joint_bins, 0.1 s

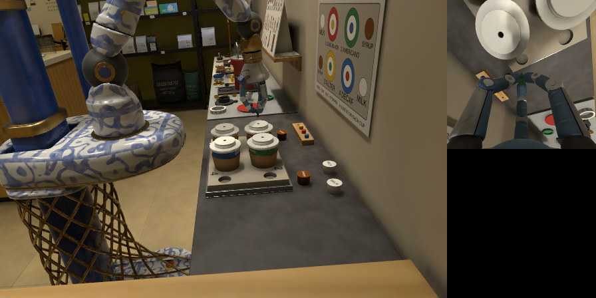R joints -17 26 4 115 -4 37 -98, 462 141 138, 5 0 -100, -52 85 -2, 9, tips 0 -12 146, 11 6 146, -11 7 147. Torso joints 528. Base. Camera 369 -808 453, -3 90 -43, 100 -1 -9

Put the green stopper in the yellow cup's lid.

132 116 128 142 129 126 125 0 128 128 128 128 128 128 127 127 129 128 128 128 128
